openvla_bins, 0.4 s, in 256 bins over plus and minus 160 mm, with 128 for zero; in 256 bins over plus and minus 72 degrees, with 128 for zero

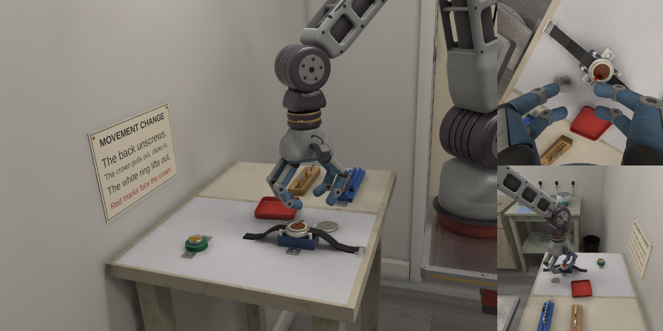R 112 70 841, 9 94 33, -95 17 -24, 47, tips 18 -36 137, 18 26 131, -18 28 131, -18 -27 131. Camera 417, -9 -94 -33

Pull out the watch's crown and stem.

125 131 129 132 173 144 56 128 135 127 128 126 128 128 124 128 128 130 128
